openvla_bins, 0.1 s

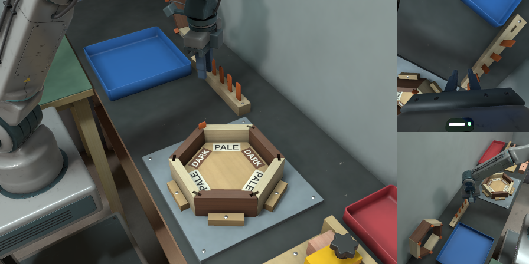R 17 -155 988, 6 74 67, 43 -63 65, 24. Camera 654, -7 -73 -68

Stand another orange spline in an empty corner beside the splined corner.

129 115 142 131 146 145 55
